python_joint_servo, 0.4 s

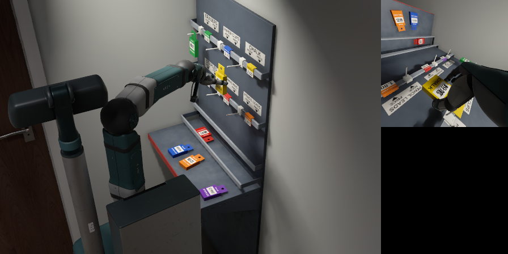R joints 59 -8 110 17 -87, 312 -477 464, -16 -90 -41, 97 -5 -26, 32, tips 15 15 124, 15 80 125, 6 44 63. Torso joints 603. Base. Camera -927 346 1287, 72 -40 -57, -51 -86 -3
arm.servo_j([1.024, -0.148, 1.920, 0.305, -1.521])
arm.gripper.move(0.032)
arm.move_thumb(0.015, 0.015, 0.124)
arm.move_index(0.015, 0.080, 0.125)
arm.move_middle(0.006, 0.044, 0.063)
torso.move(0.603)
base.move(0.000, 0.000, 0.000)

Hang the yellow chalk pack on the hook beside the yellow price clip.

arm.servo_j([1.042, -0.111, 1.886, 0.304, -1.533])
arm.gripper.move(0.016)
arm.move_thumb(0.015, 0.028, 0.123)
arm.move_index(0.016, 0.067, 0.124)
arm.move_middle(0.006, 0.045, 0.063)
